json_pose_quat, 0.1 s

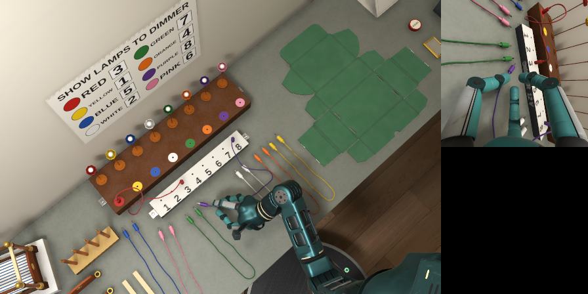R 458 -127 833, 82 9 -57, 38 -83 41, 20, tips 0 -18 152, 15 9 152, -16 9 153. Base. Camera 352 89 2211, 13 -27 -96, -91 -41 0
{"arm": {"position": [0.458, -0.127, 0.833], "rotation": [0.095, 0.841, 0.277, 0.454], "gripper": 0.020, "thumb": [0.000, -0.018, 0.152], "index": [0.015, 0.009, 0.152], "middle": [-0.016, 0.009, 0.153]}, "base": [0.000, 0.000, 0.000]}

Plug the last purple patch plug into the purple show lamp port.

{"arm": {"position": [0.463, -0.126, 0.831], "rotation": [0.096, 0.845, 0.274, 0.449], "thumb": [0.000, -0.017, 0.152], "middle": [-0.017, 0.010, 0.152]}}
